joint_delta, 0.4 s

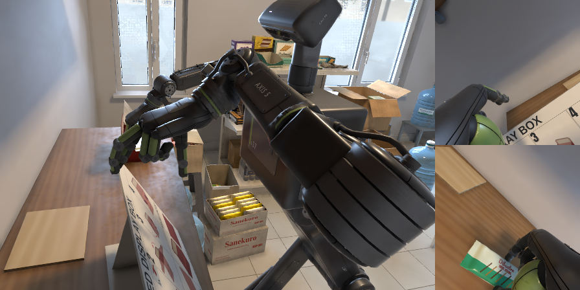R joints 64 104 -75 121 79 -43 18, 372 -438 116, 0 0 -100, 100 10 0, 26, tips 15 17 124, 15 73 125, 6 44 63, -10 42 56, -22 42 51. L joints 117 51 -78 138 74 -99 86, 391 158 331, 25 2 -97, -97 -5 -25, 96, tips 16 12 123, 23 -101 126, 6 -106 126, -10 -40 66, -21 -39 59. Torso joints 440. Base. Camera 442 634 597, -30 -86 -42, -95 30 7

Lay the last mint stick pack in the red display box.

R510556451384611543371485t501511498i501489498m500500500r500500500l501499501 L498501498504496501503500t500499501i500496498m500500500r500500500l500500500 T503 B500500500
